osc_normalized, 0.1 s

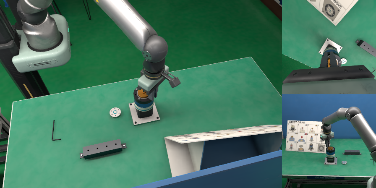R 441 -467 146, 0 0 -100, -80 -60 0, 7. Camera 291 -962 827, 13 60 -79, 97 -23 -2

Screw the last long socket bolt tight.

[-0.010, -0.001, 0.000, 0.001, 0.000, -0.288, 1.00]
